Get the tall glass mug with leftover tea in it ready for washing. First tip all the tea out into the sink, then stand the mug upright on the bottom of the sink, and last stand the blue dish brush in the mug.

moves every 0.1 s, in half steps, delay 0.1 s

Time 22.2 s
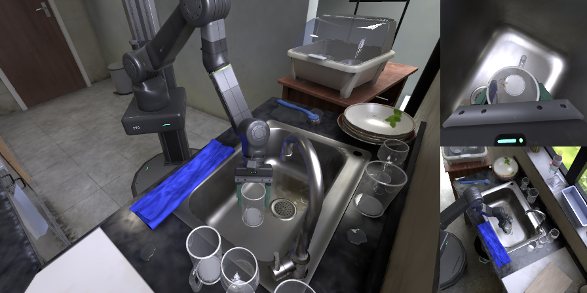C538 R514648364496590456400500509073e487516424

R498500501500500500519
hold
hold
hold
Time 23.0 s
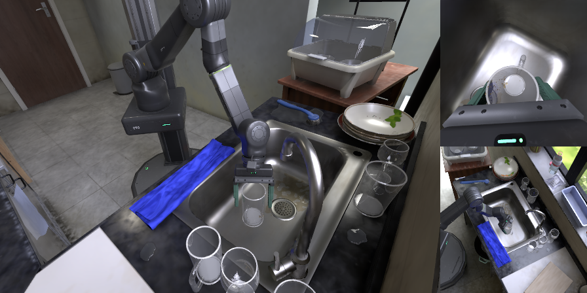C538 R514648364496590456400500509092e488516424

R500470515
R502444527
R505422539
R508410553500498500500
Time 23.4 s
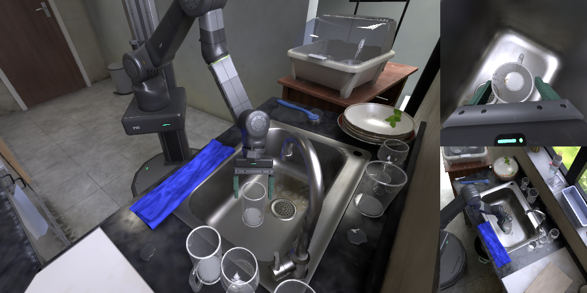C538 R514640368496590456400500509092e486511428

R512412564500496500496
R521420575500494500500
R529432585500490500492
R538444595497488499500
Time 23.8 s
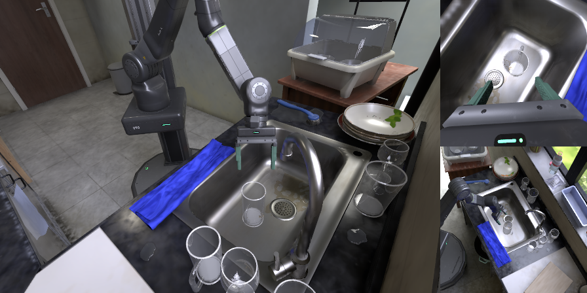C538 R518622383498590456400500505092e482496442

R543452603497486499487
R547456608498484501500
R550460609498482501496
R550464611500482500500
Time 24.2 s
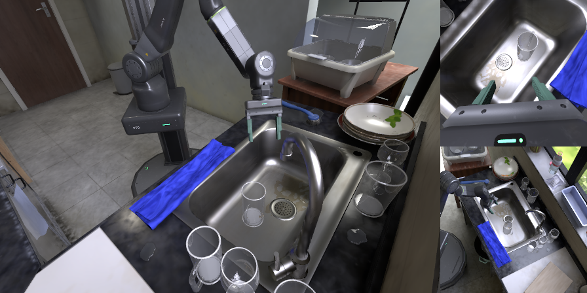C538 R528612405503589454400500494074e480487458

R549468612499482498495
R548476610499484498500
R550484611498484501495
R551494613498482501500
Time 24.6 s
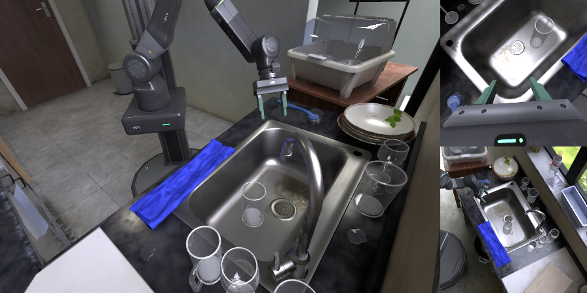C538 R539606429509588454402501482064e479483473

R551500613499482498495
R551506613499482498500
R551512613500482500496
R550514611498482501500
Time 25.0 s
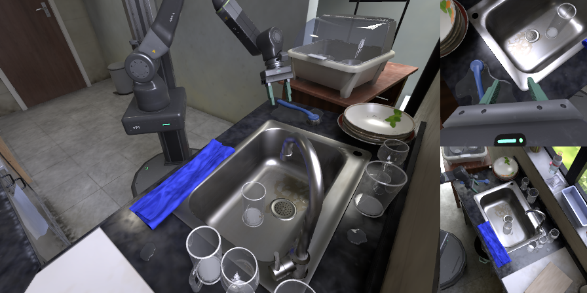C538 R551606454516587454405500468055e482485487

R548512606499482498496
R540508590499486498500
R531508572500488500500
R521506548500492500500
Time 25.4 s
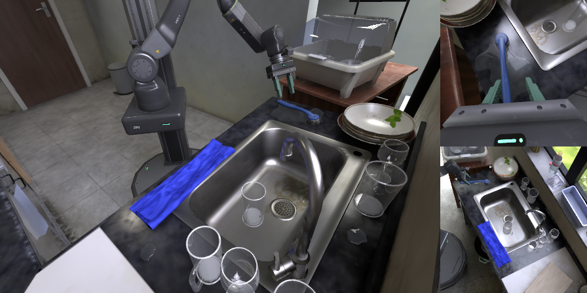C538 R561609475521587455409500458052e487490499

R513502527
R504500511502498499500
hold
hold
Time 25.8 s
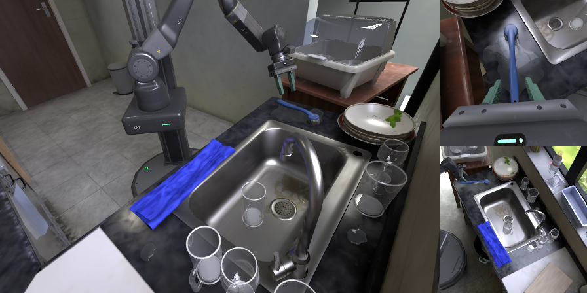C538 R564610480522587456411500455052e488492503

hold
hold
hold
hold
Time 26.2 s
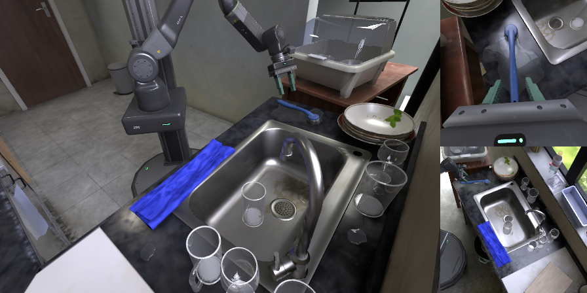C538 R563610480522587456411500455052e488492503

R499500496
hold
hold
hold
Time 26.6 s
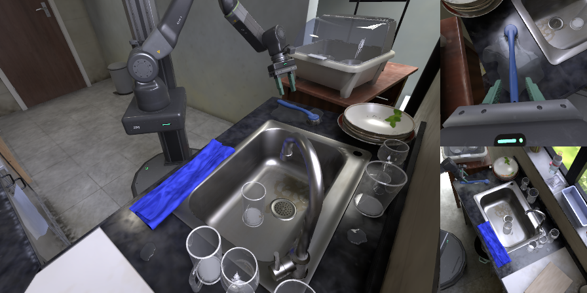C538 R563610480522587456411500455052e488492502

R499504496
R500512496499502498500
R502526493
R503538492500502500500
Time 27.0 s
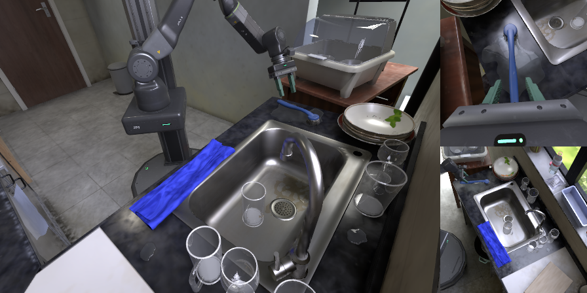C538 R564612479522587455410500456052e489493502

R505542491500504500500
R505542491
R502536493
R500530494
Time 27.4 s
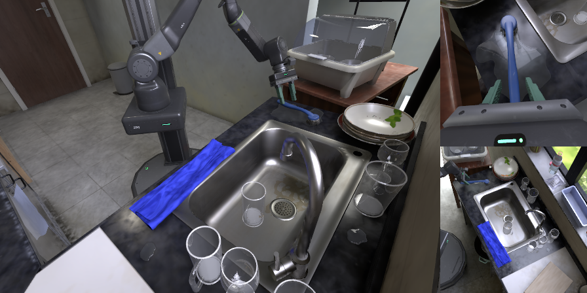C538 R565621478521587455410500457052e494499503

R500518496
R501510497
R499504498
hold
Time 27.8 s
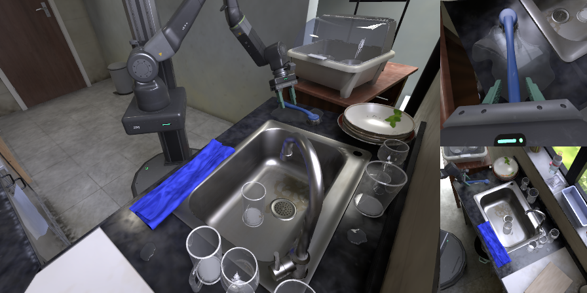C538 R565625477521587455410500457052e497502502

hold
R497498499500500500460
R497498499500500500460
R497498499500500500460
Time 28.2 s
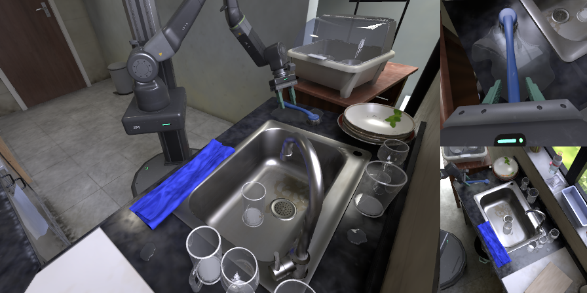C538 R565625477521586455410500457052e497502502

hold
R500498500500500500460
hold
hold
